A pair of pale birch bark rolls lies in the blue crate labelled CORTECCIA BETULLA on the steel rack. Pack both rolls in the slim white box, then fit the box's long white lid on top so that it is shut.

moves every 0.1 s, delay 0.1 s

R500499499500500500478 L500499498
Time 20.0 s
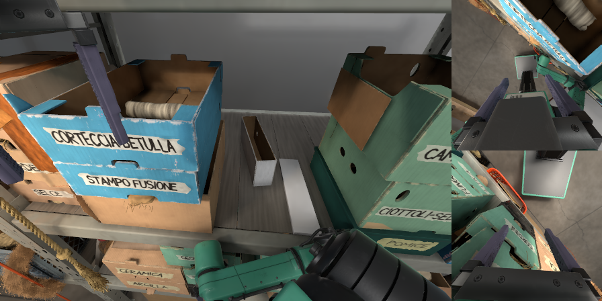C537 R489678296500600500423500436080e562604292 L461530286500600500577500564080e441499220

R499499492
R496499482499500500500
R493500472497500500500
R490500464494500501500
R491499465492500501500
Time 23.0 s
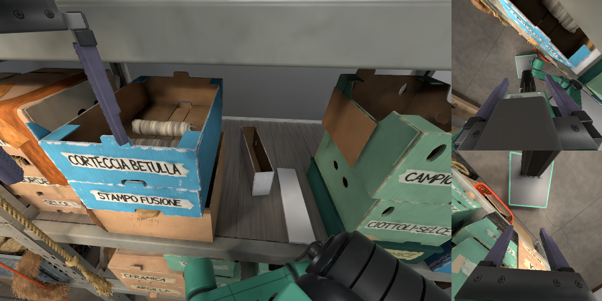C537 R484678277499599486423490437058e558608287 L461530285500600500577500564080e441499220

R488481472489507497500
R486476467486507496500
R487474465484507496500
R489474467484507497500
R492475470484507498500
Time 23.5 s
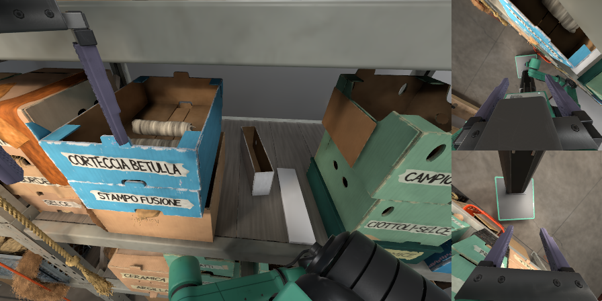C537 R478667262501593464415482450058e552613283 L461530286500600500577500564080e442499220

R493477473483507499500
R494478477483507500500
R495479479484507501500
R497480481484507501500
R499481483483507502500
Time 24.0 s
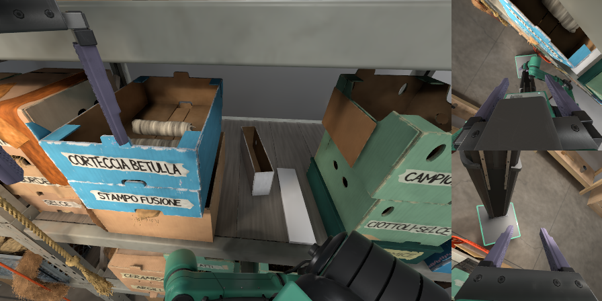C537 R474655248496578437410470469058e550615278 L461530285500600500577500564080e442499220

R501481485483507503500
R502481488484508503500
R503481491485508504500
R505480494485508506500
R507479499486508506500
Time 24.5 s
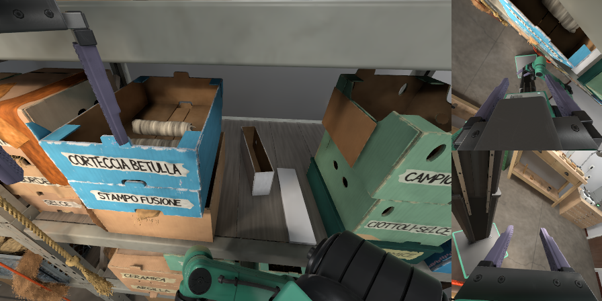C537 R474644241481554418409459494058e558613272 L461530286500600500577500564080e441499220

R508477504487508507500
R508475512487509509500
R508473520488509510500
R508470529490508511500
R508467536492508513500
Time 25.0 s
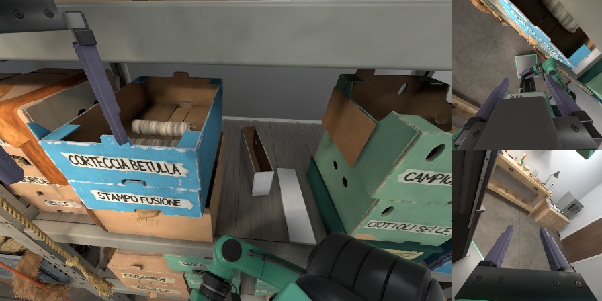C537 R478631247460528413417447520058e569608267 L461530286500600500577500564080e441499220

R508466539494508514500e503498497
R509466539496507514500e499501498
R509465537498507515500
R509464535500507516500
R508464533501507516500
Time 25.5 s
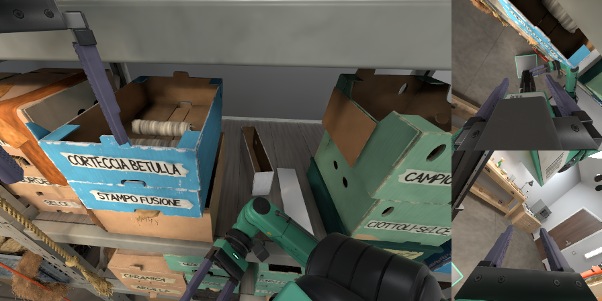C537 R483612268443508418438431537058e572606265 L461530286500600500577500564080e441499220

R507464530503507516500
R506467525503507515500
R505471521503506514500
R504476516503505511500
R503481511503504509500
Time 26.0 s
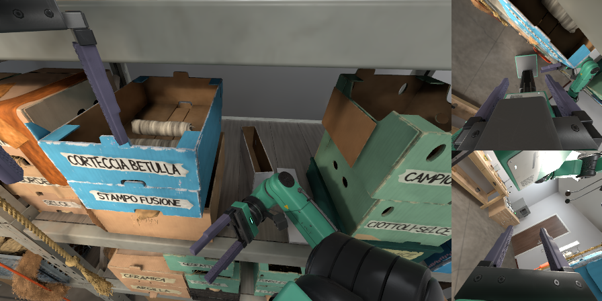C537 R487595283433495426462416539058e570608267 L461530286500600500577500564080e441499220

R501489505
R500496500
hold
hold
hold
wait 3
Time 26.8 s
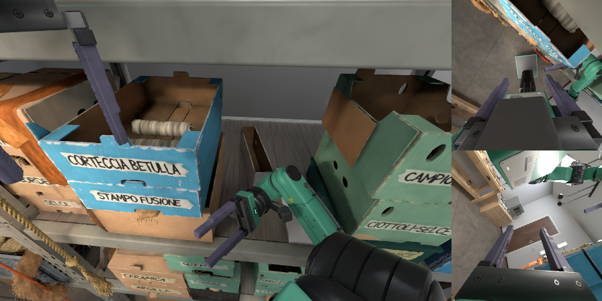C537 R488589288430491429473411538058e568608268 L461530286500600500577500564080e441499220

R500493502503502504500
R502486506505503509500
R504480509507504512500
R505476511508505514500
R506475511509505515500
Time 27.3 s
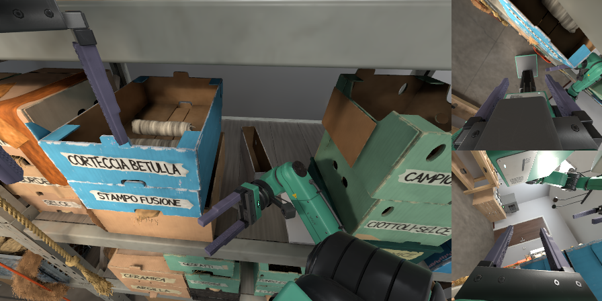C537 R490582291428487432488406531058e567609269 L461530286500600500577500564080e441499220

R506475510509505515500
R506475509509505514500
R507476508510505514500
R508477508510505514500
R508477509510506514500e485505508
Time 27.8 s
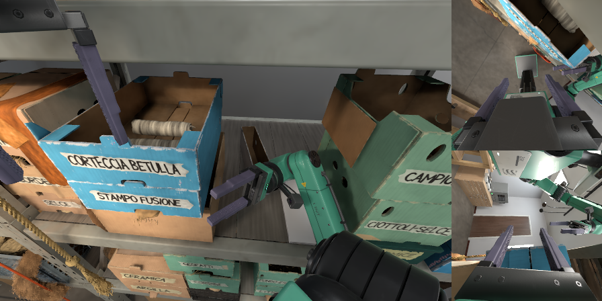C537 R493569298427479436517402513058e561612272 L461530285500600500577500564080e441499220

R507477510510506514500e485504510
R507477510510506514500
R507477511511506513500
R507476512512506512500
R507474513512506512500
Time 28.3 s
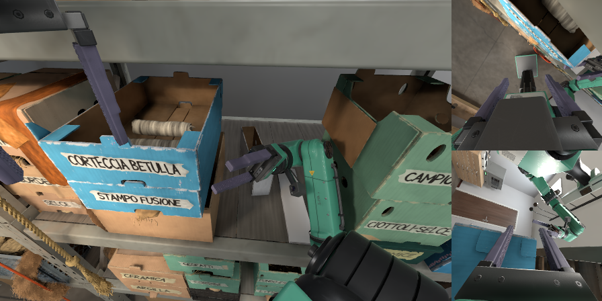C537 R498557304425473439541410489058e555613279 L461530285500600500577500564080e441499220

R505473514512506511500
R503472516513507510500
R501471518514507509500
R497469518514507508500
R493469519514508506500
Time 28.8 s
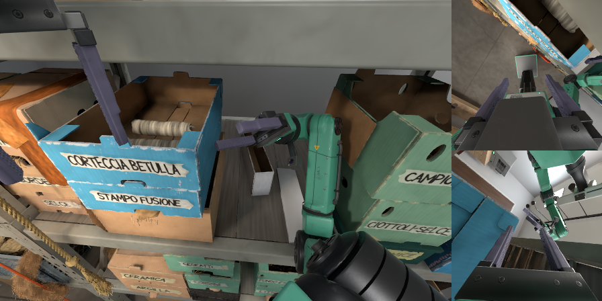C537 R500543313424474441554423465058e550608293 L461530285500600500577500564080e441499220

R486472520514509503500
R479478520514510500500
R474489518514510496500
R472498517513510493500
R471504517513510492500
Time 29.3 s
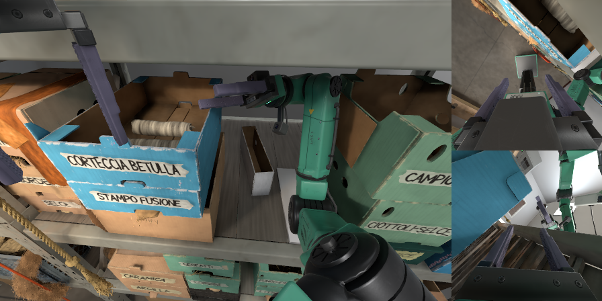C537 R490530326415490449546440435058e548595309 L461530285500600500577500564080e441499219

R471508517513510491500
R472511518512510491500
R473512520512510491500
R473514520513510491500
R474517520513510490500
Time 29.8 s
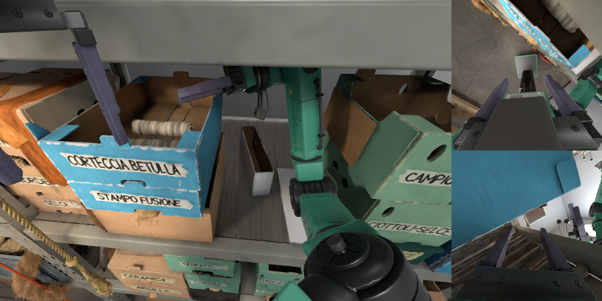C537 R475535337407515465524453415058e549586316 L461530285500600500577500564080e441499219

R475519520513509490500
R477520519512508490500
R481518516510507491500
R485515513509506493500
R489512509507505495500
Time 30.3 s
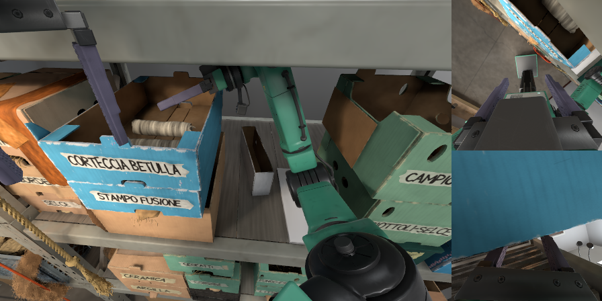C537 R463545348408537484505470405058e547580319 L461530285500600500577500564080e441499219

R493508505505503497500
R497503501502502498500
hold
hold
R499504499502500497500
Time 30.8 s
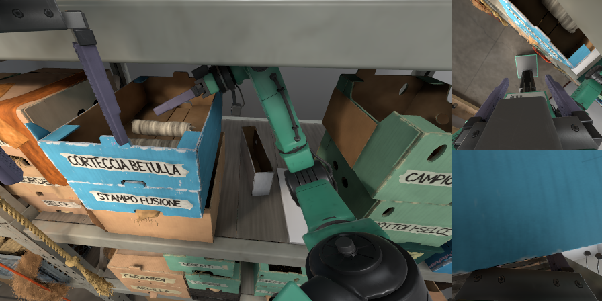C537 R460548351410542490500476403058e547579319 L461530285500600500577500564080e441499219

R499509499505501493500
R499513500506501490500
R500516500507501489500
R502516500507502488500
R503516500507502487500
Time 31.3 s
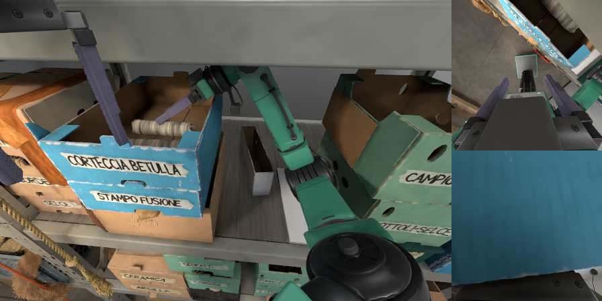C537 R460555352417556496495486401058e547576320 L461530285500600500577500564080e441499219

R504516500507501487500
R505515500506501487500
R505512500505501489500
R504509499504500491500
R503506499503500493500
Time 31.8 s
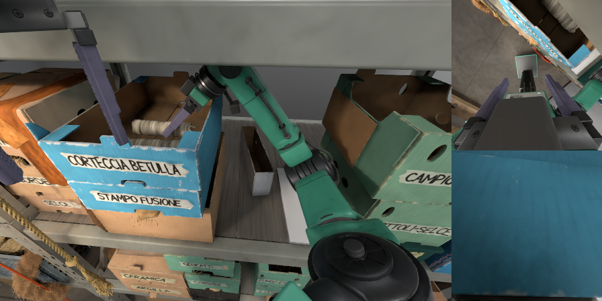C537 R463563353432573505491499400058e547573321 L461530285500600500577500564080e441499219

R502503499503500496500
R501502498502500498500
hold
hold
hold
R500499498500500500494
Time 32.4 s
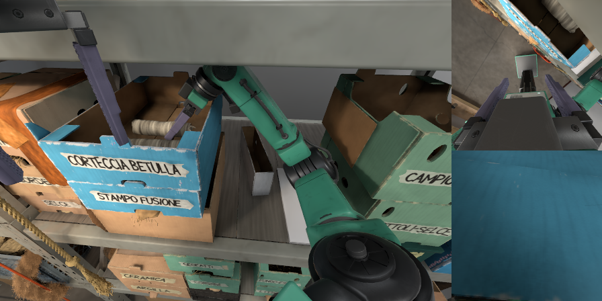C537 R463565353437577508491503400058e546572322 L461530285500600500577500564080e441499219

hold
hold
R500499498500500500494
hold
R500499498500500500494
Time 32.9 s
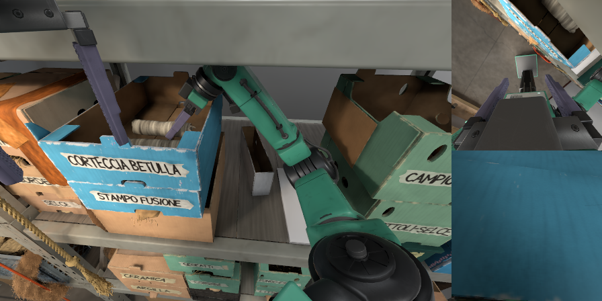C537 R463565353437577508491502400046e546572322 L461530285500600500577500564080e441499219

hold
R500499498500500500494
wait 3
R500499498500500500494
hold
hold
R497494498499502504500
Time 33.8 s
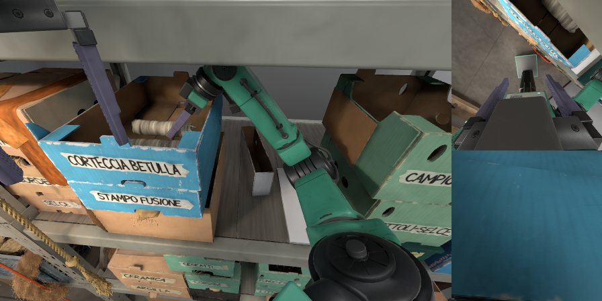C537 R464565353437577507491502400038e546572322 L461530285500600500577500564080e441499219

R494489497497504508500
R494484497495506511500
R493481497493507514500
R494480497492508514500
R495480498491508514500
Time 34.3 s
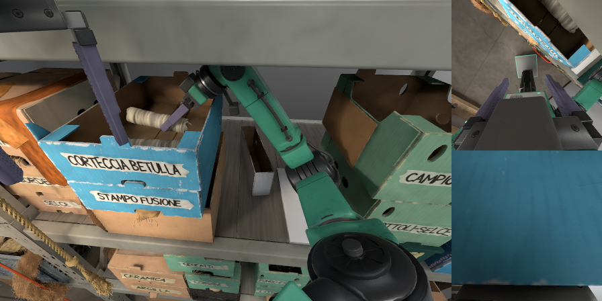C537 R461559353426566508483492402038e548574321 L461530285500600500577500564080e442499219

R496480499491507514500
R498480500490507513500
R500481500490507512500
R502482501490507512500
R504483502489507512500
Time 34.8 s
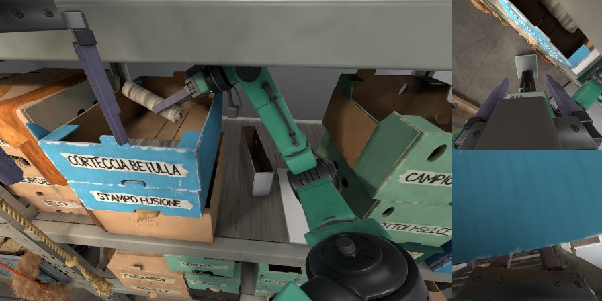C537 R459549353413549509474471408038e549578319 L461530285500600500577500564080e441499219

R507484503488507512500
R509485504488507512500
R511486505488507511500
R513487505488507510500
R514487506487507510500
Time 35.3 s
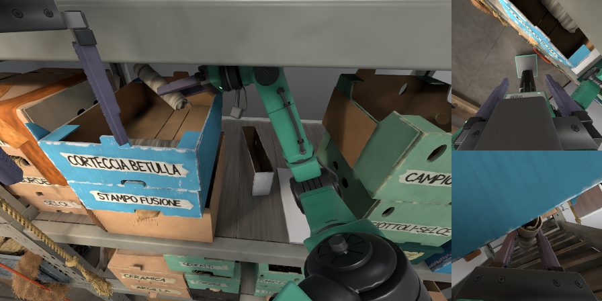C537 R464540357405529513472443423038e550583316 L461530285500600500577500564080e441499219

R515488506487507510500
R516489506487507510500
R517490507487507510500
R518491508487507510500
R519493508488507510500
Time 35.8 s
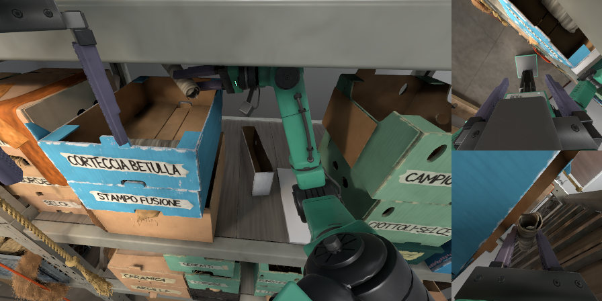C537 R473534361403514521476421444038e551588313 L461530285500600500577500564080e441499219

R519494509488507510500
R519496509487507510500
R520497509487507510500
R520498510487506510500
R520499511487506510500
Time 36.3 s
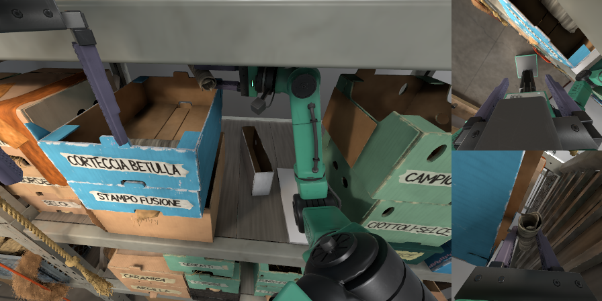C537 R484532367405502531488406469038e551594309 L461530285500600500577500564080e441499219

R520501511486507510500
R521502511487507509500
R521502511487507509500
R520503511487507510500
R519505512487507510500
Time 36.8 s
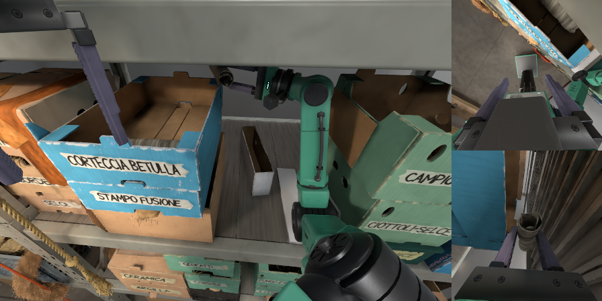C537 R495533375410494544504400495038e550598306 L461530285500600500577500564080e441499219

R518506512487507510500
R517508512487507510500
R516510512487507510500
R515511512487507510500
R513513512487507510500
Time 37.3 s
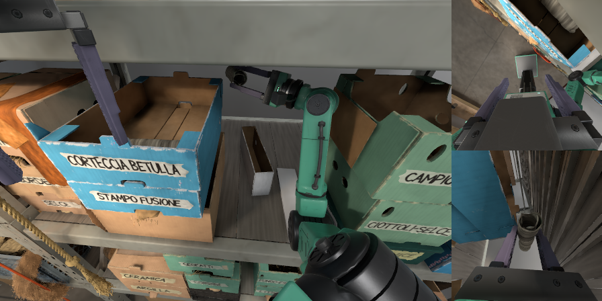C537 R506538382418490557524405518038e548602302 L461530285500600500577500564080e441499219

R513514512487507510500
R512515511487507510500
R512516511487508510500e488507494
R512517512488508510500
R511518511488507510500
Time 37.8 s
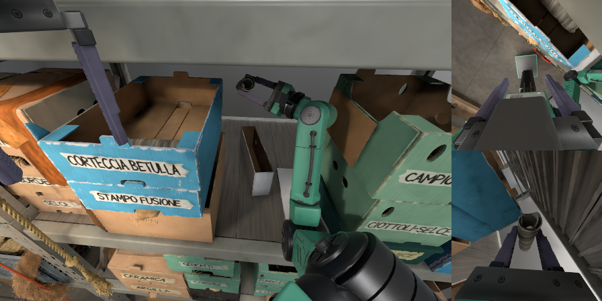C537 R513547390429492570546419537038e543606299 L461530285500600500577500564080e441499219

R511519511488507510500
R512519511488508510500
R512519510488509510500
R510520509488509510500
R509521509488508511500
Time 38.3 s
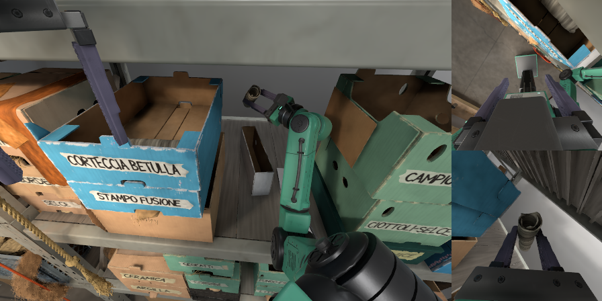C537 R520558397441496581566440545038e537609296 L461530285500600500577500564080e441499219

R509522509488508511500
R509522509488509510500
R507520507490509509500
R506518506491508508500
R505515504493506506500
